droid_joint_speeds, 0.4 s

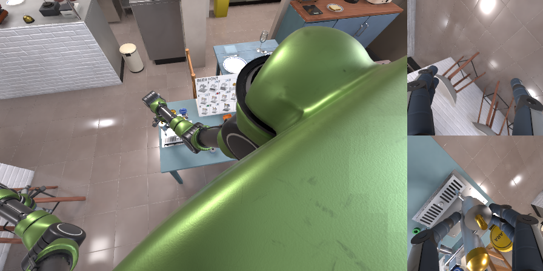R joints 3 26 62 -6 -110 -16, 619 -252 966, 28 6 -96, 94 20 29, 50, tips 0 -34 145, 12 33 147, -12 33 147. L joints 18 36 57 -13 -103 -16, 688 442 1045, 45 16 -88, -89 4 -45, 126, tips 0 75 145, 12 -74 147, -12 -74 147. Torso joints 831. Base. Head -48 63. Camera 78 -46 1816, 30 -34 -89, -74 -67 0

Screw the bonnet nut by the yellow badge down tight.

[-0.01, -0.01, 0.01, -0.52, 0.54, -1.81, 0.60, 0.000, 0.000, 0.000, 0.000, 0.000, 0.000, 0.000, 0.000, 0.000, 0.00, 0.00, 0.00, 0.00, 0.00, 0.00, 0.00, 0.000, 0.000, 0.000, 0.000, 0.000, 0.000, 0.000, 0.000, 0.000, 0.000, 0.000, 0.000, 0.000, 0.00, 0.00]
